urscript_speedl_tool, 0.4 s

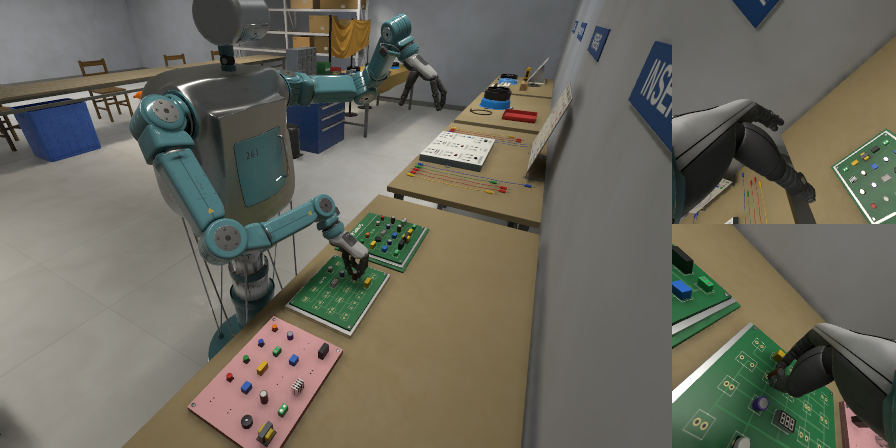R 63 645 760, 3 100 -1, 86 -3 -51, 3, tips 15 33 124, 16 59 125, 7 45 63. L 261 233 1069, 0 100 0, -88 0 48, 96, tips 15 12 123, 21 -106 124, 4 -106 125. Base. Camera 682, 1 53 85, 100 -1 0

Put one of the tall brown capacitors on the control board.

speedl(in_tool([-0.002, -0.002, 0.022, 0.00, 0.00, 0.00]), a=5) # right
rq_move(255) # right
set_thumb([0.000, 0.000, 0.000]) # right
set_index([0.000, 0.000, 0.000]) # right
set_middle([0.000, 0.000, 0.000]) # right
speedl(in_tool([0.000, 0.000, 0.000, 0.00, 0.00, 0.00]), a=5) # left
rq_move(0) # left
set_thumb([0.000, 0.000, 0.000]) # left
set_index([0.000, 0.000, 0.000]) # left
set_middle([0.000, 0.000, 0.000]) # left
set_base([0.000, 0.000, 0.000])
